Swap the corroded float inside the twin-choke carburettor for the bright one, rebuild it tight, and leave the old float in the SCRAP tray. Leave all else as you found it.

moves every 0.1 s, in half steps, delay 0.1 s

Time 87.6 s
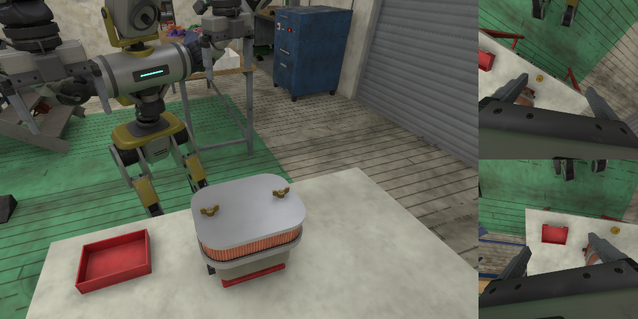C536 R420552358500600500578500563110e352511379 L491550416500600500578500563110e513511483

R500464500e499462498 L500464500e503462500
R500472500e498464497 L500472500e504464502
R500484500e498476497 L500484500e503476500
R500496500
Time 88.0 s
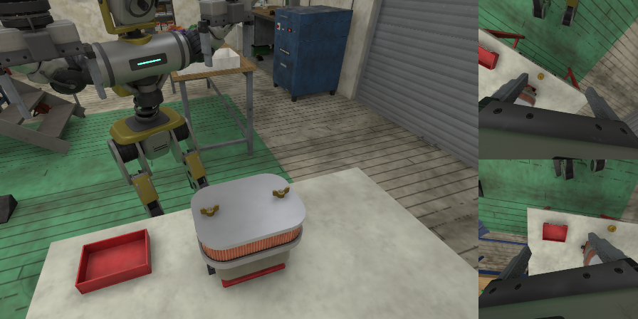C536 R420545358500600500578500563110e352503379 L491543416500600500578500563110e514502483

hold
hold
hold
B500500501
B505500508
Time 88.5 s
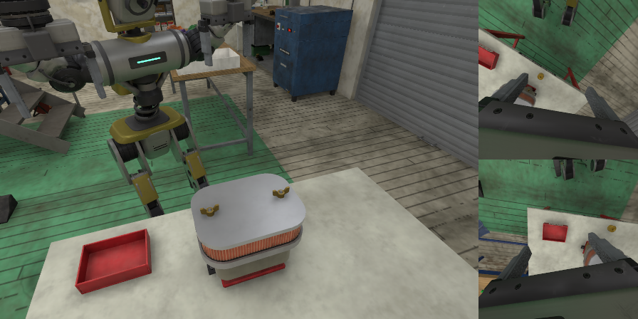C536 R420545358500600500578500563110e352502379 L491543416500600500578500563110e514501483

B512500521
L504502499 B521501536
R506502498 B529501550
B535502561
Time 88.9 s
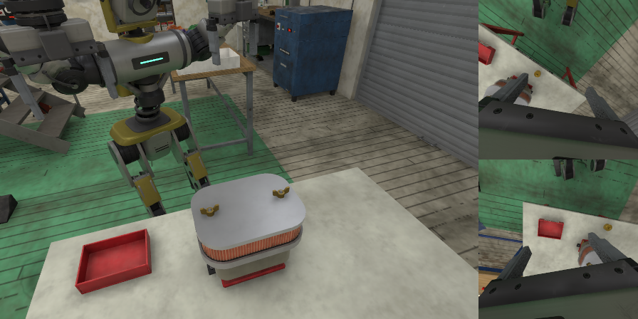C536 R430545355500600500574500567110e361502372 L497542417501600500574500567110e516501485

B539502568
B541503571
B541503571
B539503568
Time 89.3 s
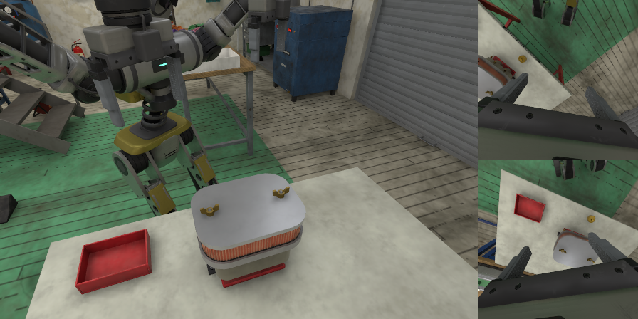C536 R465545349500600500559500581110e394502353 L519543424500600500559500581110e524501495

B535502562
B529501552
B522501540
B514501525
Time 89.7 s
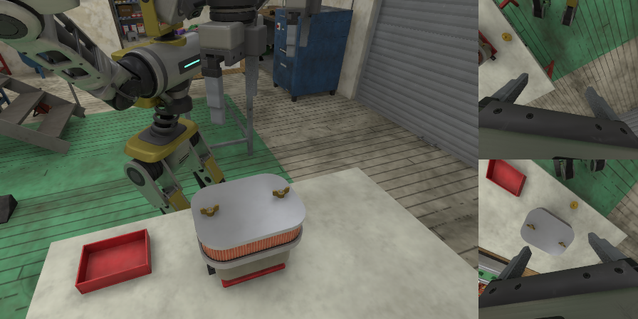C536 R499545351500600500543500590110e429502341 L538543434500600500543500590110e529501505

R496498501
R496498499 L498498498 B502500495
B503500482
B507499470
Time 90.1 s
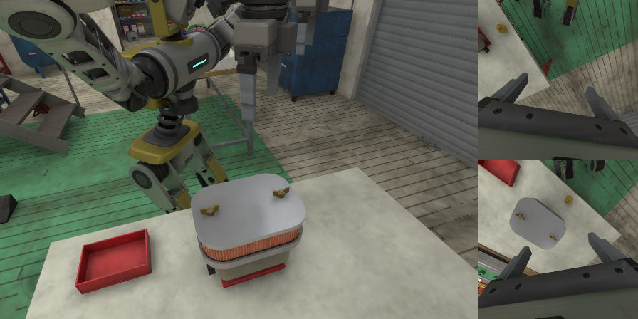C536 R506545352500600500539500592110e436502339 L542542437500600500539500592110e531501507

R500502498 L502502498 B510499459
B512499449
B514500440
B516499433
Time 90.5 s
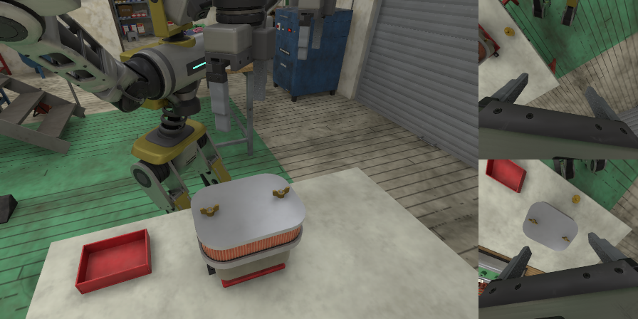C536 R497545343500600500550500587110e426502339 L543543423500600500550500587110e540501494

B518499428
R499500498 L499500498 B518499424
L499500498 B518499423
B518499424
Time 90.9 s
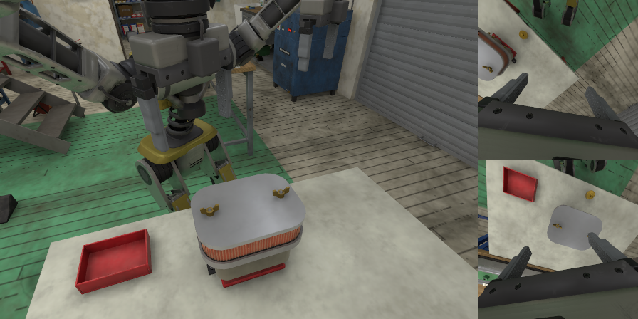C536 R479545330500600500567500574110e409502341 L541543398500600500567500574110e553501468

B518499426
B516499430
B515499437
B513499446
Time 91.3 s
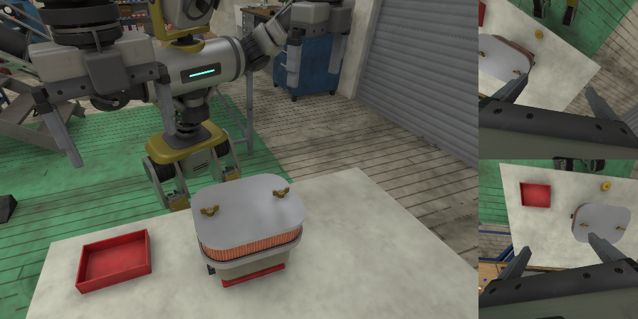C536 R458545321500600500582500557110e391502348 L533543374500600500582500557110e561501439

B510499456
B508499466
R502500501 L500498503 B505500477
B502500490
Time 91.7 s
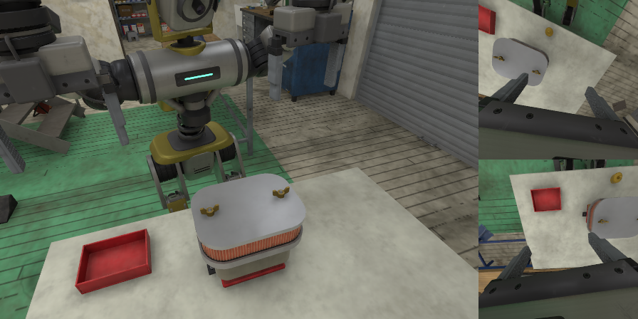C536 R443545318500600500589500545110e381502353 L525543359500600500589500545110e562501420

L503500502
R502498501
hold
hold
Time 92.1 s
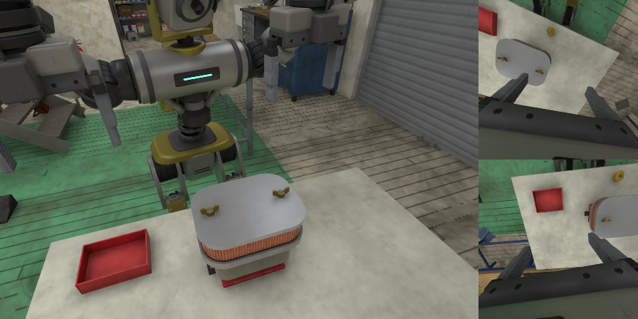C536 R442545318500600500590500543110e381502354 L525542358500600500590500544110e562501418

hold
E499501
E488513
E466537
E445560
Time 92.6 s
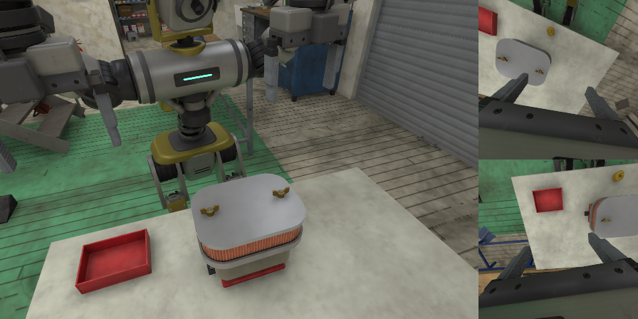C536 R442545318500600500590500543110e381502354 L525543358500600500590500544110e562501418

E439566
E454550
hold
hold
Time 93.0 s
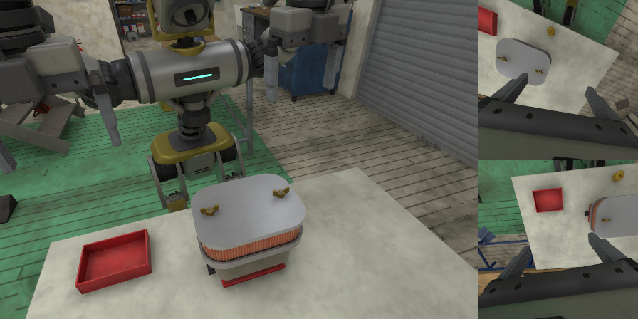C536 R442545318500600500590500543110e381502354 L525543358500600500590500544110e562501418

hold
hold
hold
hold
L495524487500504500460
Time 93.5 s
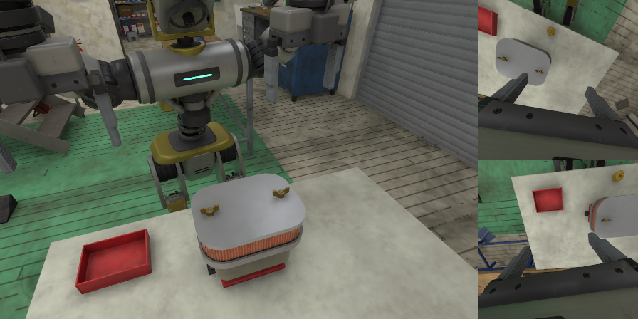C536 R442545318500600500590500543110e381502354 L525543358500600500590500544110e562501418

L488552471500506500460
L484576456500508500460
L480586450500510500475e490528450
L479590448500512500500e485530448
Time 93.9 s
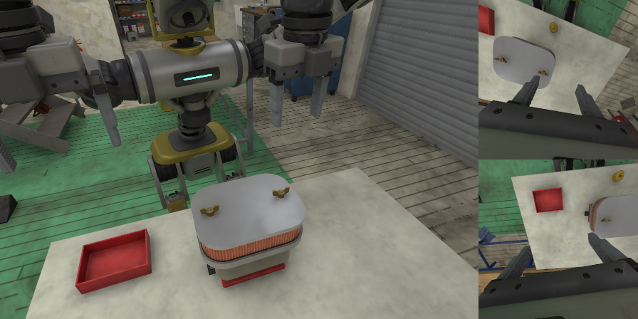C536 R442545318500600500590500543110e381502354 L522555351500600500592500539070e562505413

L480586450500512500500e485534448
L484570461500510500500e487532458
L488550471499506502500e490522472
L494524484
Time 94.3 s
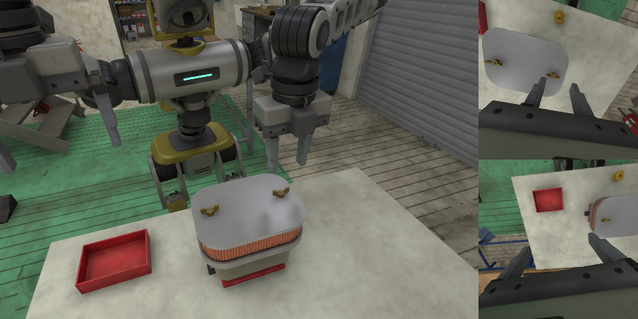C536 R442545318500600500590500543110e381502354 L518572342500600501595500532046e558512402

hold
L500500500
hold
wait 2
R500498500499500497500
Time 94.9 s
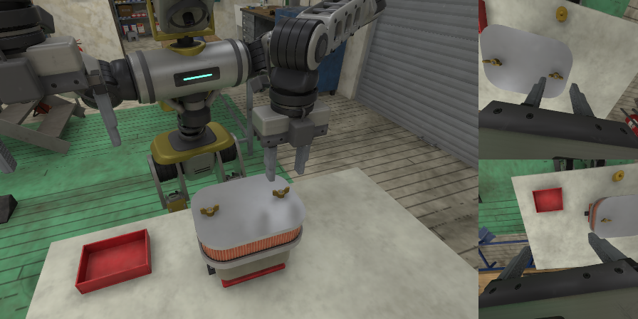C536 R442545318500600500590500543110e381502354 L517574340500600500595500531046e558513400

R500496500498500495500
R499492502497500492500
R499490502498500490500
R499488502496500490500e478518500
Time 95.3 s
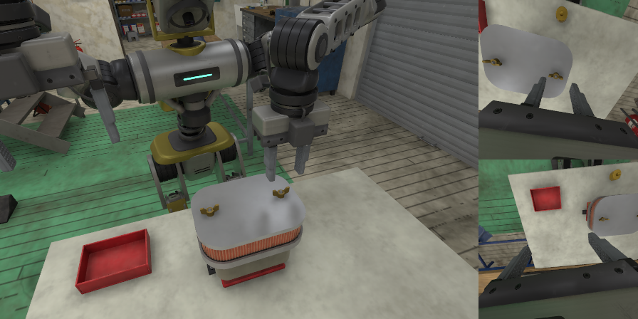C536 R442543318504600498590497543110e379503355 L517574340500600500595500531046e558513400

R497486501495500487500e474522500
R496484500494500484500e470524505
R497480503491500479500e466526508
R495478502490500476500e462530508
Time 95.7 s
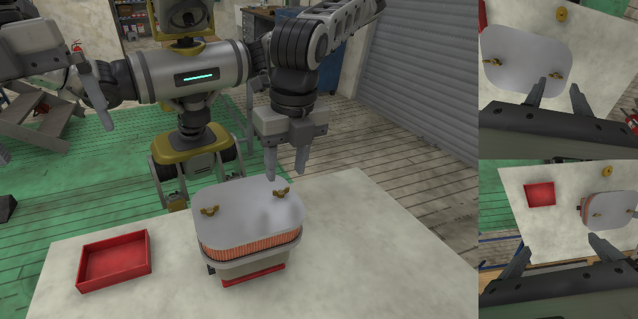C536 R441540318515599494589489544110e374507355 L517574340500600500595500531046e558513400

R492474503490500476500e462534508
R490470502489502476500e462538508
R490466504487504473500e459544511
R484462506485504468500e458548513
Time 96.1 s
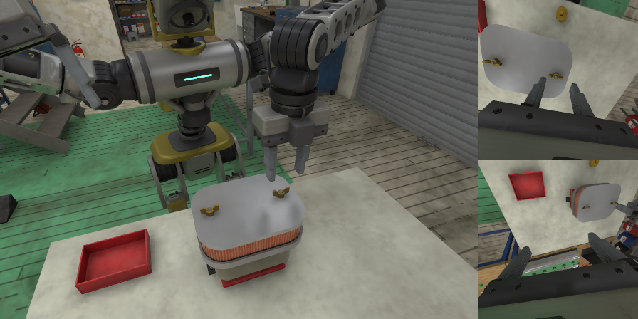C536 R440534319533593486586476544110e365514357 L517573340500600500595500531046e558513400

R482460507483504467500e457556514
R477458508484504465500e459562515
R473456508482506464500e463564517
R465452511481508462500e464572518
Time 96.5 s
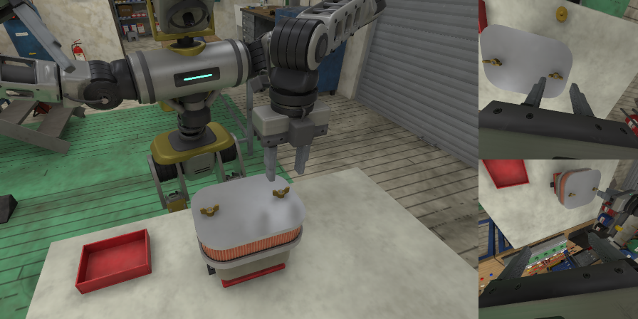C536 R435525321555579474579460546110e356526360 L517574340499600500595500531046e558513400

R458452513480508459500
R453454515478510458500
R451472514491516459500
R465516507522518468500
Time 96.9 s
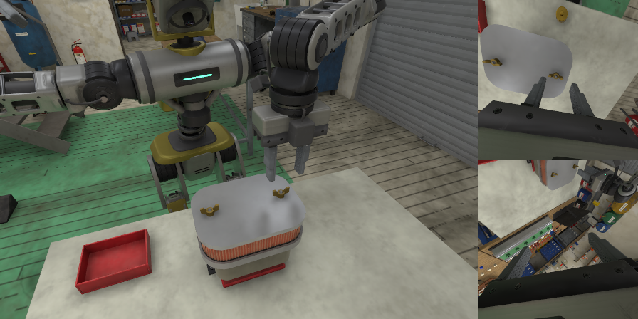C536 R426515324573554458568444547110e349543364 L517574340500600500595500531046e558513400

R486558498546516483500
R503578499560514492500e504534495 Le500500500
R509580504562514496500e506534490
R511576509562514498500e510530487
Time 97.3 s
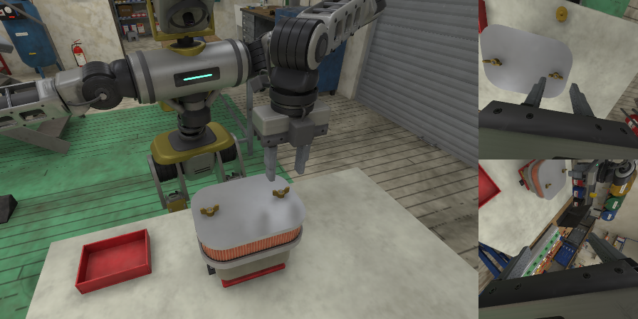C536 R423527324576557468564424515110e348555366 L517574340500600500595500531046e558513400

R513576514563512500500e509528489
R517572520562510502500e513528484
R520570524561510504500e517528481
R523566527561510510500e517526479
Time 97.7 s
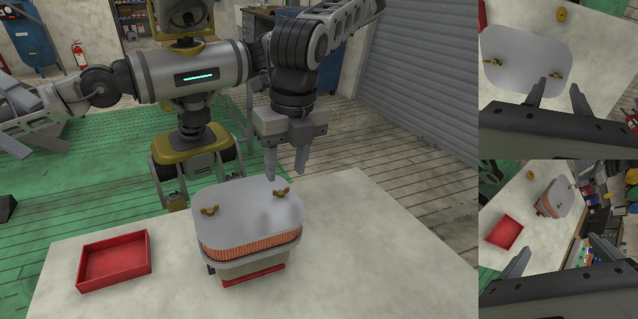C536 R426543328573567491563427474110e350561363 L517574340500600500595500531046e558513400

R525564532559508514500e521524476
R526560537556506517500e524522473
R528552531548500516500e524522473
R535536515529492508500e531520467
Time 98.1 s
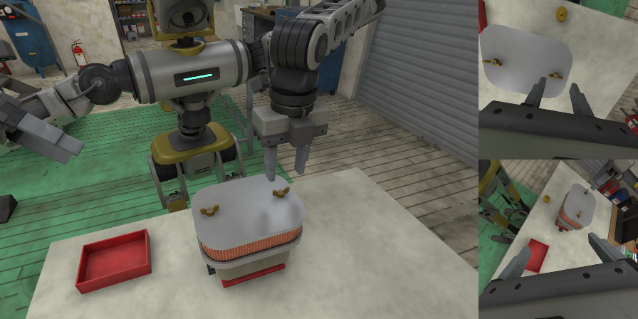C536 R432557335566573518568453444110e355567358 L517574340500600500595500531046e558513400

R545522497509484499500e538520462
R554514490499478493500e544516458
R558510490494474493500e547508455
R561510495493474497500e549500456
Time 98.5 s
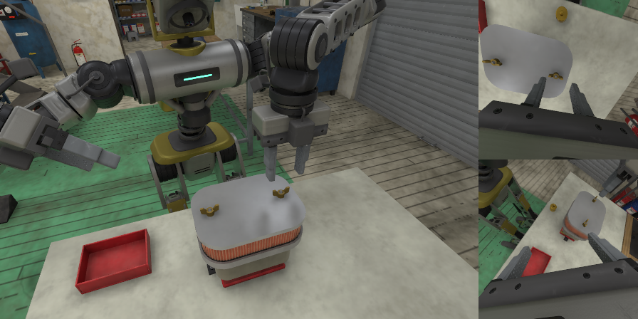C536 R442562335563571532575456450110e363571350 L517574340500600500595500531046e558513400

R562508498492474499500e551492456
R561508500489474500500e550486458
R559508503488474504500e549478460
R557508504486476507500e550474463
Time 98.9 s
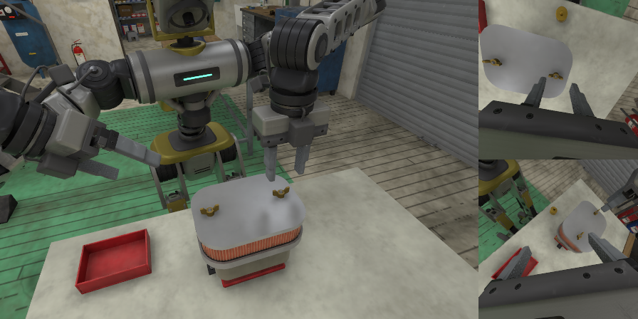C536 R455564334556574539583453469110e374570340 L517574340500600500595500531046e558513400

R554506505484476508500e547464466
R550508506484476508500e543462470
R545508506483478510500e546460474
R540508504482480512500e544456477
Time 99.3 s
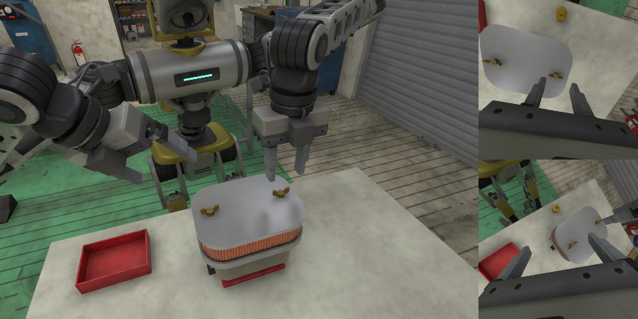C536 R467565335543581539590457491110e385562332 L517574340500600500595500531046e558513400

R536508502481482514500e543452481
R530510500479484513500e537452485
R525508497479484513500e534450491
R522508494481486514500e534454492
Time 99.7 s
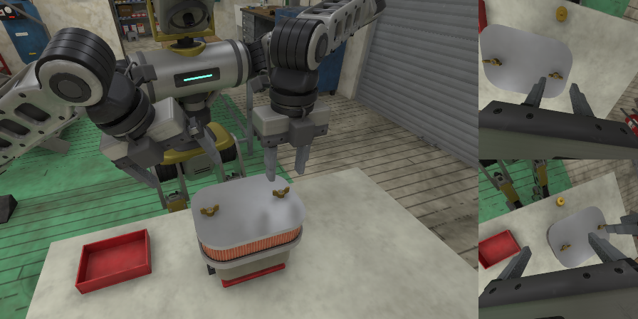C536 R474567336529591531594467509110e394552328 L517574340500600500595500531046e558513400

R518506493481488514500e530454495
R513506490481490514500e527456498
R510504487481490514500e523454501
R508504486483492515500e518456503
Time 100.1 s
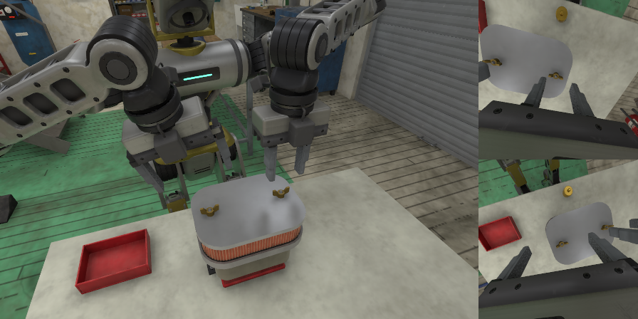C536 R478568334517597520595479522110e401542327 L517574340500600500595500531046e558513400

R505502487484494513500e517458505
R503500488485496511500e513466505
R501500487487496510500e513472505
R501500487488496508500e511476505
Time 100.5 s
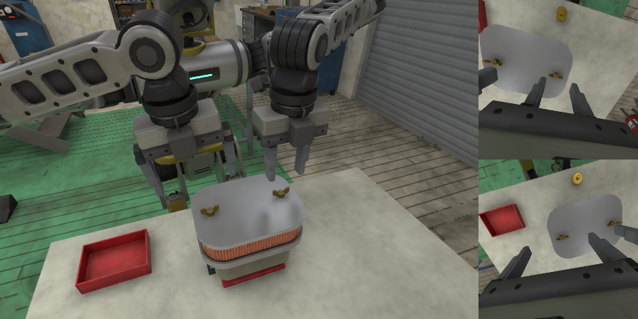C536 R479569331507599509596491528110e405533328 L517574340500600500595500531046e558513400

R501498487491496507500e507478505
R499498491491498505500e507480505
R499498493493498506500e507488503
R498498495
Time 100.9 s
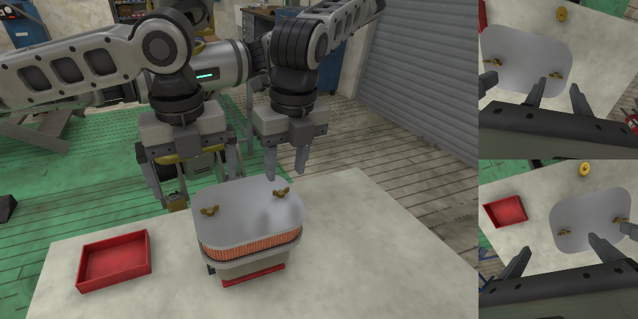C536 R479569329502600502595498530110e407529329 L517574340500600500595500531046e558513400

R500500496497500501500
hold
hold
R503522493500500500460 L504514510
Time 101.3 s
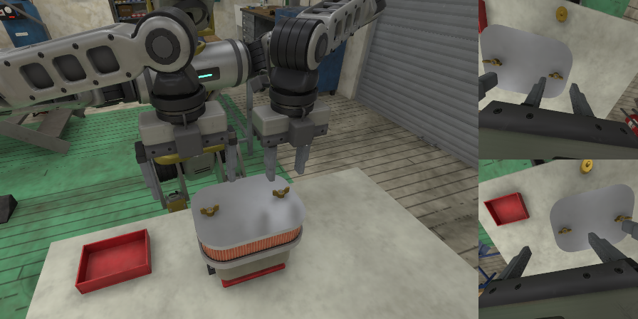C536 R479569328500600500595500531110e408528329 L517574340500600500595500531046e558513400

R504544484499500502460e504514495 L509528521500502500500
R506554481501502503460e502518494 L509534521
R505552483500502500476 L506532518
R502546490 L502530510
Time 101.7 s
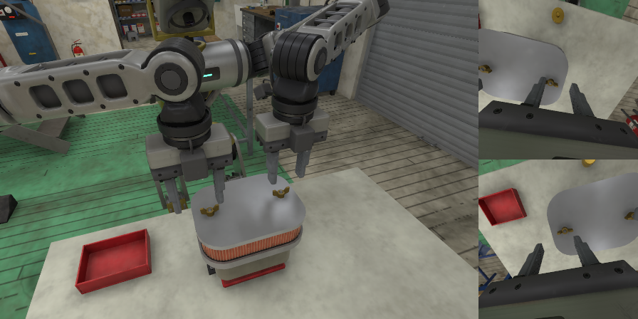C536 R480577325499600500595501530047e409530328 L519579344500600500595500530046e561514402

R501534498 L500524500
R503518514 L499514487
R503506525 L497504475
R496500531 L504500469
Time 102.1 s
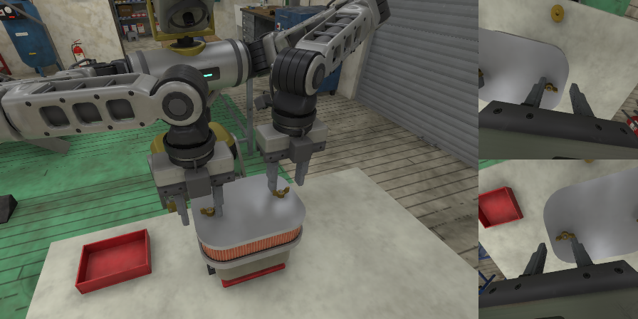C536 R480584325500600499596501529046e409534327 L519583343500600501595500530045e561517401

R490500539 L512500462
R481498531 L521500472
R475498518 L525498482
R470498500 L530500500
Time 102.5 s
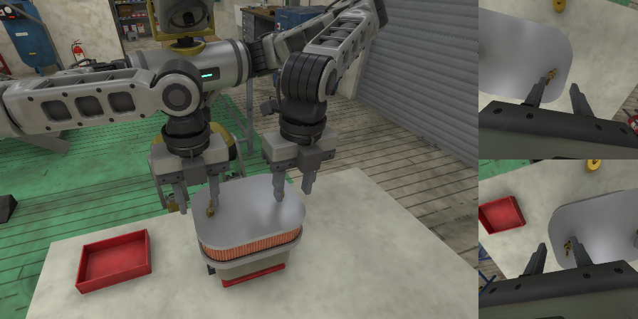C536 R477584332500600499595500530046e406534327 L522583337499600500595500530046e559519398

R469498485 L532500516
R476500468 L523500533
R494500456 L505500545501500498500e517482531
R514500456 L484500543e508480523
